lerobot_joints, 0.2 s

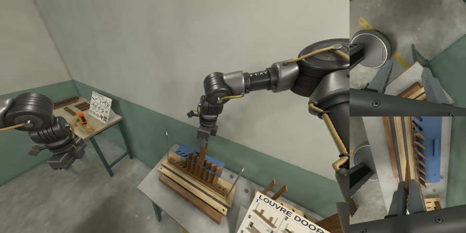R joints 120 23 -118 107 -67 22 115, 507 -185 416, -1 0 -100, 84 -55 0, 6. L joints 118 49 -119 118 -76 13 -119, 460 351 384, 0 0 -100, 100 -9 0, 52. Torso joints 940. Base. Camera 138 -9 834, 82 -9 -56, -11 -99 0
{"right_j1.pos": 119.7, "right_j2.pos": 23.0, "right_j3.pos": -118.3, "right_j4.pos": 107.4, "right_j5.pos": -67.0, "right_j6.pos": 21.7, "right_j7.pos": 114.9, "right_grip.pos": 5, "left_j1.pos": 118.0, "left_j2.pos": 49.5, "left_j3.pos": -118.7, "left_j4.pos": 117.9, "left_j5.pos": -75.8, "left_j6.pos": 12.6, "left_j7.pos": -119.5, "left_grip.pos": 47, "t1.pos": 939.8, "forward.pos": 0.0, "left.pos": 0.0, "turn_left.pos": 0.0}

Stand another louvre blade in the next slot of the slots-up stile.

{"right_j1.pos": 113.1, "right_j2.pos": 15.0, "right_j3.pos": -119.3, "right_j4.pos": 99.1, "right_j5.pos": -63.7, "right_j6.pos": 18.9, "right_j7.pos": 104.2, "right_grip.pos": 0, "left_j1.pos": 118.0, "left_j2.pos": 49.5, "left_j3.pos": -118.7, "left_j4.pos": 118.0, "left_j5.pos": -75.7, "left_j6.pos": 12.6, "left_j7.pos": -119.5, "left_grip.pos": 47, "t1.pos": 939.9, "forward.pos": -0.1, "left.pos": 0.0, "turn_left.pos": 0.0}
